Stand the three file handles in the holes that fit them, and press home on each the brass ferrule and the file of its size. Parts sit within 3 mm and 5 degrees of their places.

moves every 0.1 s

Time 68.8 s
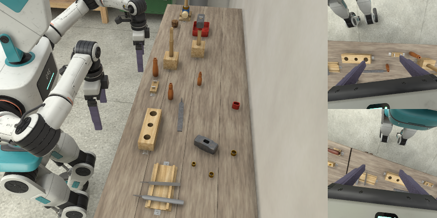C544 R443687439500600500497500600128e424633367 L473696533500600500497500600128e416639581

hold
R502499495 L504504501
R505498486 L511511502500500499500
R509498476 L520519503500499498500
R512497467 L527526505500498496460
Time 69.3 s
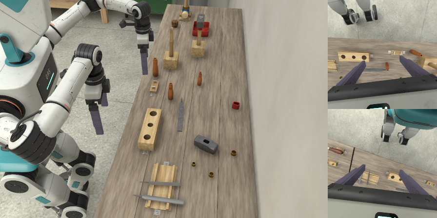C544 R446686431500600500497500600128e422635363 L480702534502600500496500600117e418641580

R513496465 L533530506500498495460
R512496468 L536533507500497494460
R510497474e489504488 L537534507501497493460
R506498482 L538535507501497492479
R503498490 L535532506500498493500
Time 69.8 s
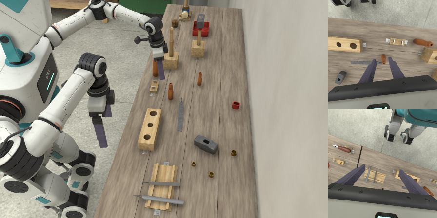C544 R451685417500600500497500600128e415639354 L499720538513599501491500600046e425650576

L530527506500499495500
L522520504500499496500e509507491
L515514503
L508507502
hold
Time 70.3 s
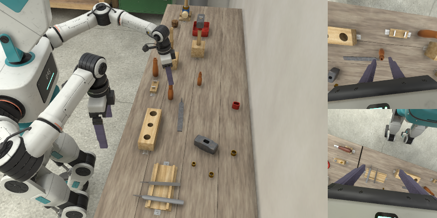C544 R451685416500600500497500600128e415639354 L508729540517599501490500599046e429655572

R500500500
hold
hold
L501507499
L503518498500499500500
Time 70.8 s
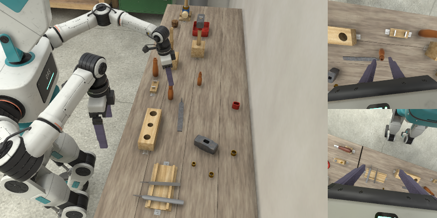C544 R451685416500600500497500600128e415639354 L508731540517599502490500599046e429655572

L503524498
L501522499501500500460
L500515500500500499460
L500507500500500499460
L500503501500500500465
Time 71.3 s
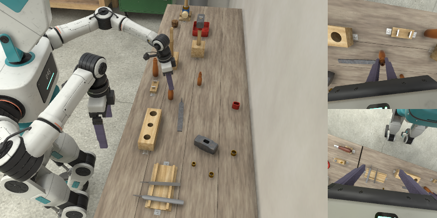C544 R451685416500600500497500600128e415639354 L509739539518598502489500599019e431659571

hold
hold
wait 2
L500491500
L499480498
L497470492
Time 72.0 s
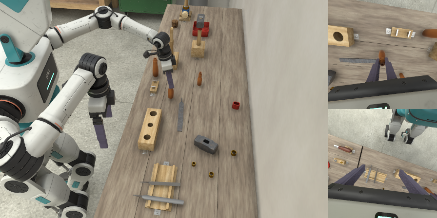C544 R451685416500600500497500600128e415639354 L509735539518598502489500599019e430658571

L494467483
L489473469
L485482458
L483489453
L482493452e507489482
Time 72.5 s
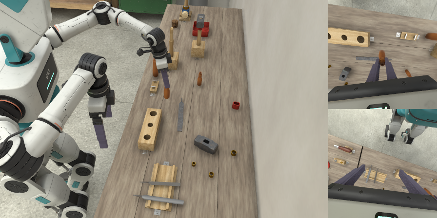C544 R451685416500600500497500600128e415639354 L503722521518598502489500599019e432651566

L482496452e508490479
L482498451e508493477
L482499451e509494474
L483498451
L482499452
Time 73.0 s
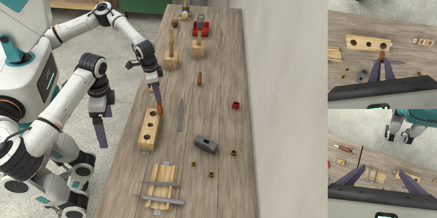C544 R451685416500600500497500600128e415639354 L493721494518598502489499599014e436646553

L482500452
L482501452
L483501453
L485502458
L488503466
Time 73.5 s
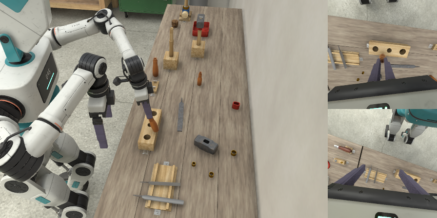C544 R451685416500600500497500600128e415639354 L484721469518598503489499599014e440646534

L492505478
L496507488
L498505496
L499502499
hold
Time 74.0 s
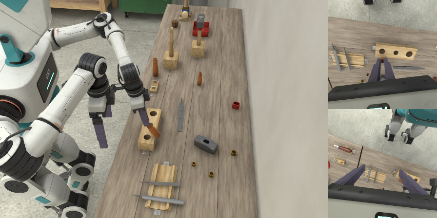C544 R451685416500600500497500600128e415639354 L481723462518598502489500599014e440647529

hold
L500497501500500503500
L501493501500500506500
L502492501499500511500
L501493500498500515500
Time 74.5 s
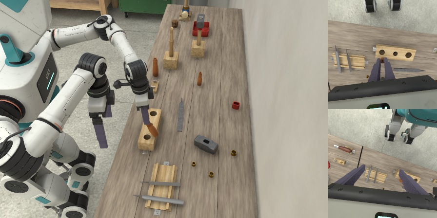C544 R451685416500600500497500600128e415639354 L482721463505600501489499599014e441648528

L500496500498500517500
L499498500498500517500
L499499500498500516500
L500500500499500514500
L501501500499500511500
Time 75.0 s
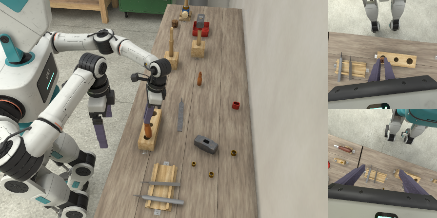C544 R451685416500600500497500600128e415639354 L481720462475597497490500599014e441657514

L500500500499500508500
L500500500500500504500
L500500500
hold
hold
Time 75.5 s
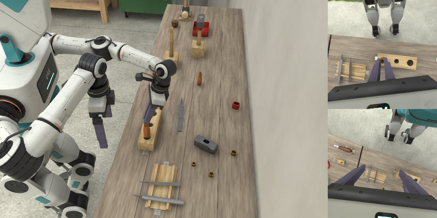C544 R451685416500600500497500600128e415639354 L481720462469595497490500599014e439660506

hold
hold
L500502500
L500506500500499500500
L500512501
L500518501
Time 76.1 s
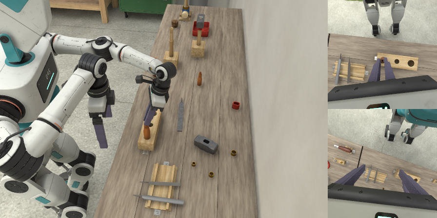C544 R451685416500600500497500600128e415639354 L481724463469595497489500599014e439661507

L501522500
L500523500
L500517500
L500510500
hold
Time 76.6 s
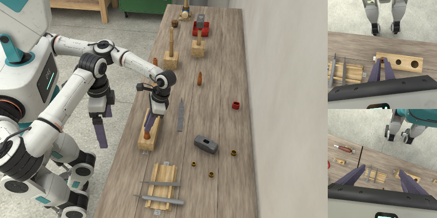C544 R451685416500600500497500600128e415639354 L481732463469595497489500599014e440666508

hold
hold
L501503500500500500522
hold
hold
L500502499
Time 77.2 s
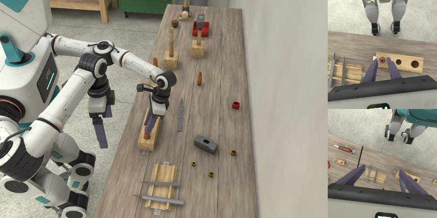C544 R451685416500600500497500600128e415639354 L481733463469595497489500599036e440666507

R500500500
hold
L501493501
L502482503
L508478513500500499506
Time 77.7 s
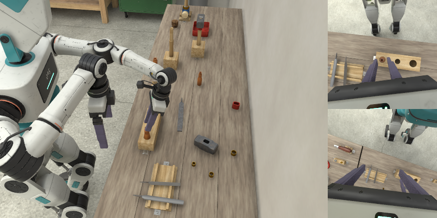C544 R451685416500600500497500600128e415639354 L482728464470595497489500599036e440664508

L518483530500500496500
L527492544501500492500
L533498552502500488500
L536502554502500484500e502486555
L537504554502500481500e498484556
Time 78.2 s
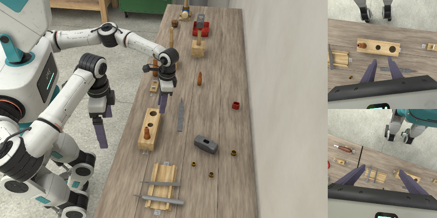C544 R451685416500600500497500600128e415639354 L498725489491600499489500599042e442658529

L537504554502500480500e494489554
L537504554502500480500
L537504554502500480500
L537504554502500479500
L537504554502500479500
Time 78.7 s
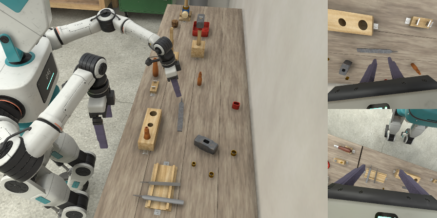C544 R451685416500600500497500600128e415639354 L519728520530595503489500599042e437655556

L536503554502500480500
L536503554502500480500
L536503554502500479500
L536503554502500480500
L536502554502500481500
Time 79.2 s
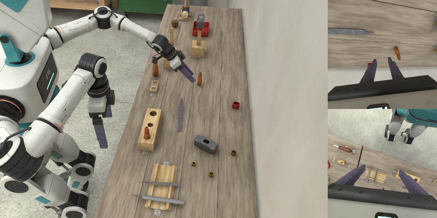C544 R451685416500600500497500600128e415639354 L538729550563578506489500599042e429660573

L532503550502500484500e494513511
L527503543502500489500
L521501533501500493500
L514501523
L509501514
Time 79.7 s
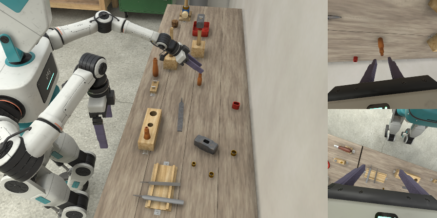C544 R451685416500600500497500600128e415639354 L550731569573568507490500599042e428666576

L504500505500499499500
hold
hold
hold
L500513498501501500500
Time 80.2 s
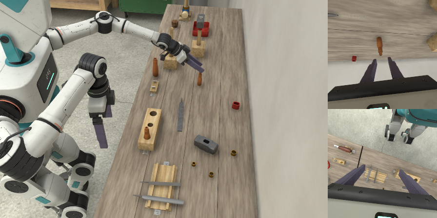C544 R451685416500600500497500600128e415639354 L550731569574567508489500599042e428667575

L500526497
L499529498
L500522500500500500493
L500513500
L500506500
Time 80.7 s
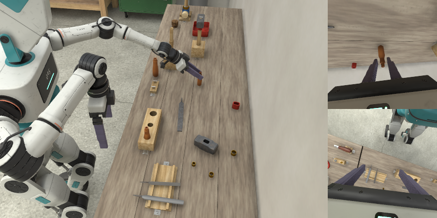C544 R451685416500600500497500600128e415639354 L550743568574567508490499600035e430673573

L500501500500499500493
hold
L500500500500500500493
hold
L500500500500500500493
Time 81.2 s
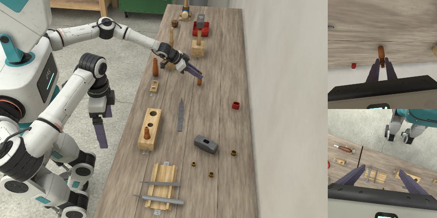C544 R451685416500600500497500600128e415639354 L550742568574567508490499599016e430673573

hold
L500501500500500500494
hold
L500501500500500500494
hold
L499499500
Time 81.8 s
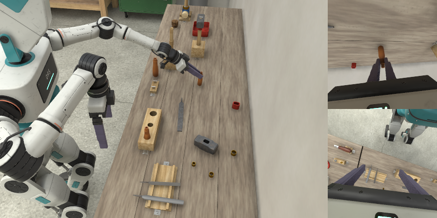C544 R451685416500600500497500600128e415639354 L550743568574567508490499599016e430673573

L497489497
L494479492500501500500
L482477478500503500500
L470482464500505500500
L463486453500508500500
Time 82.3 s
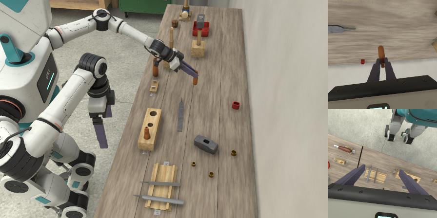C544 R451685416500600500497500600128e415639354 L540733556575566504495499600016e425666579

L459489448500512501500
L458491445499516501500
L457493444499518500500e486492513
L457494444500519500500
L456493444500520501500
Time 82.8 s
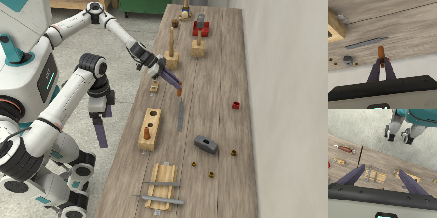C544 R451685416500600500497500600128e415639354 L517728527572567482525499597016e417661587

L456494444500520501500
L456494444499520500500
L456495444499519500500e501494498
L455495445500519500500
L455495445500519501500
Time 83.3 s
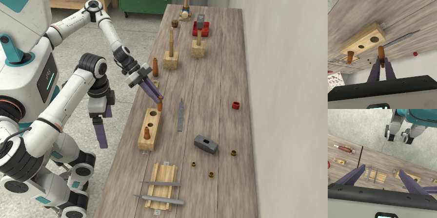C544 R451685416500600500497500600128e415639354 L493725496561567457558499581016e416658588

L455495445500519501500
L455495446500519500500
L454495446499519500500
L454496446499519500500e518492478
L454497447500519500500e520491474
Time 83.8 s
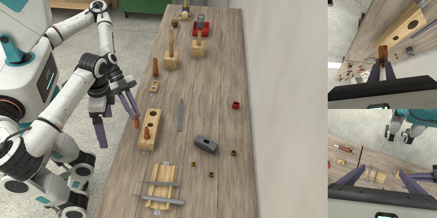C544 R451685416500600500497500600128e415639354 L468723466542567439583499556016e424656579

L455497447500517500500e522495469
L456498448500515501500
L462501456500511500500
L469505465499507500500
L481511479
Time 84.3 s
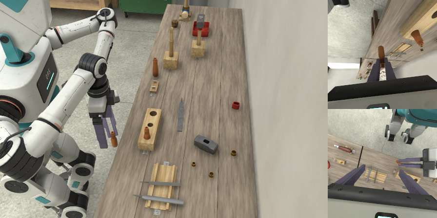C544 R451685416500600500497500600128e415639354 L448724442528567431593499537016e435657562

L492514491
L498509498500501500500
L500503500
hold
hold
B500500501
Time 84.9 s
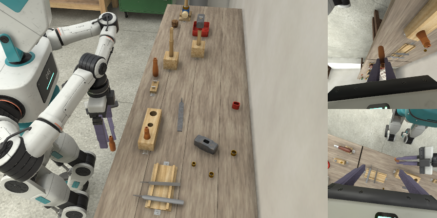C544 R451685416500600500497500600128e415639354 L447727441527567431593499536016e437661559

B503500509
B508500525
B513500542
B517501555
R501500502 L501500501 B519501562
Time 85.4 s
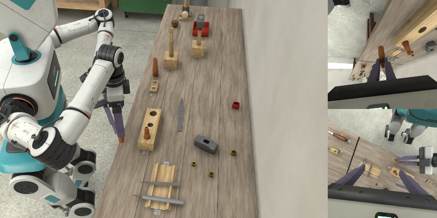C544 R464685431500600500483500599128e433639362 L456727455537567435587499549016e431661569

B519501564
L500500501 B518501560
B516501552
B512501539
R499500499 B506500522
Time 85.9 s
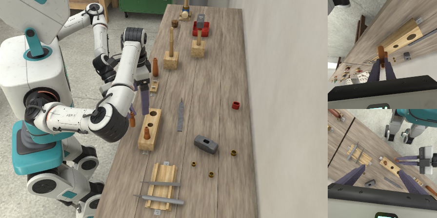C544 R477685455500600500464500593128e463639383 L465727476549567444576499565016e417661584

R499500498
L499500498
L500500498
R500500500
hold
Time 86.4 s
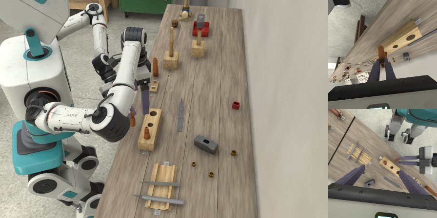C544 R477685454500600500464500593128e464639383 L465727476549567444576499565016e417661584

hold
hold
L508499502500501500500
L517497504500502500500
L526496505500503500500
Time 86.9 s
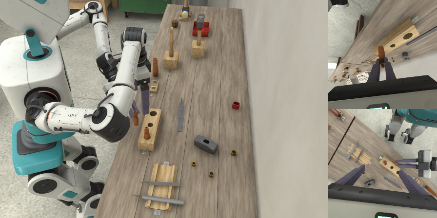C544 R477685454500600500464500593128e464639383 L470726477548567443577499564016e416658584

L532495507500504500500
L532496507500505500500
L528498506500504500500
L519502504
L509506503
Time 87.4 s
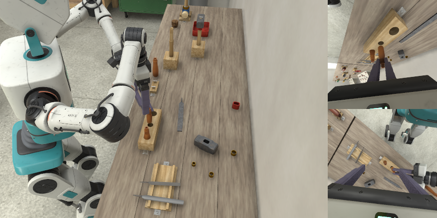C544 R477685454500600500464500593128e464639383 L484726480544567440581499559016e419646577

L503505502
hold
hold
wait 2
L500506499
L500511499
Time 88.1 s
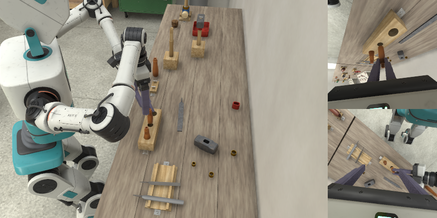C544 R477685454500600500464500593128e464639383 L484728480544567440581499559016e419648577

L500515499
L500519500
L500522500
L500523500
L500517500
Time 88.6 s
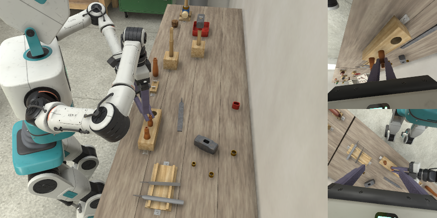C544 R477685454500600500464500593128e464639383 L484737480544566440581499559016e421659579

L500514500
L501508499
hold
hold
L500504499501500500515
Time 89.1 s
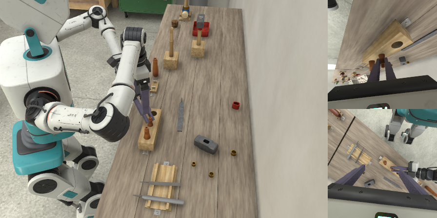C544 R477685454500600500464500593128e464639383 L484740480544566439581500559016e421662579

hold
hold
hold
hold
hold
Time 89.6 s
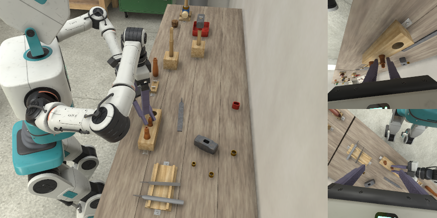C544 R477685454500600500464500593128e464639383 L484741480544566440581499559031e421663579

R501501500 L500497500
R510507499 L501487502
R521515498501501499460 L501477507500499501517
R533523498502502496460 L502474525501496502500e488459504
R543528497502502493460 L503477544503492503500e479456510
